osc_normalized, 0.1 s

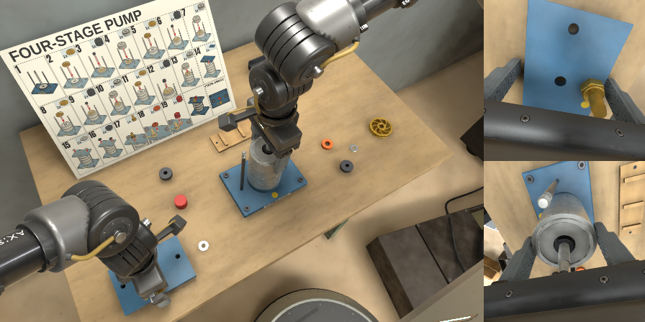R 480 1 134, 0 0 -100, 100 0 0, 76. L 407 306 14, 0 0 -100, -100 0 0, 110. Camera 200 243 739, 41 -27 -87, -50 -87 3

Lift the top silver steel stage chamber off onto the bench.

[-0.001, 0.001, 0.007, 0.000, 0.000, 0.000, -0.16, -0.001, 0.001, 0.012, 0.000, 0.000, 0.000, -1.00]
